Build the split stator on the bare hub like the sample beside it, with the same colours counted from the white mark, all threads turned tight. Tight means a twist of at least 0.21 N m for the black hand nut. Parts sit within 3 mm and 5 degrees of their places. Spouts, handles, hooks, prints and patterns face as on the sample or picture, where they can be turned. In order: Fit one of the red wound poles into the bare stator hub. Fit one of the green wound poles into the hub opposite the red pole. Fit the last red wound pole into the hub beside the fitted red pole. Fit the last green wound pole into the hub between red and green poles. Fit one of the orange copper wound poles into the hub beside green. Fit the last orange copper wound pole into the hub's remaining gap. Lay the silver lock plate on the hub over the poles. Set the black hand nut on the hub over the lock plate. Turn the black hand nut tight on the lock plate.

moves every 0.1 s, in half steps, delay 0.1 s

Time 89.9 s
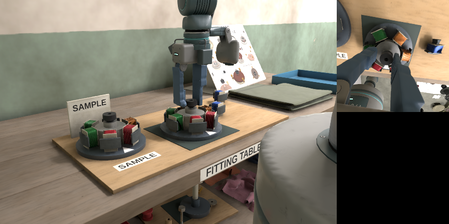C517 R516551429500600500584500554039e536412373

R497498507500436500500
R491498506500408502500
R485498505500392502500
R480498502500384502500
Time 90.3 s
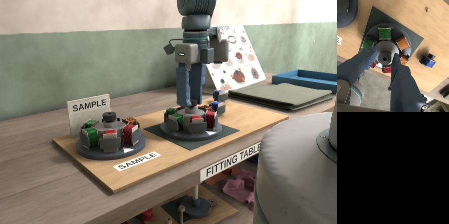C517 R514551431499600500546500589039e535413374

R479496498500382502500
R480496494500380502500
R483498489500380500500
R485498487500382500500
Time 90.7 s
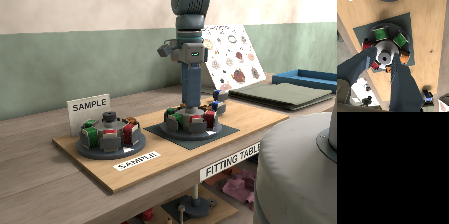C517 R510551431499600500461500592039e533413374

R486498483500382502500
R489496480500382502500
R493496479500382502500
R498496480498380502500
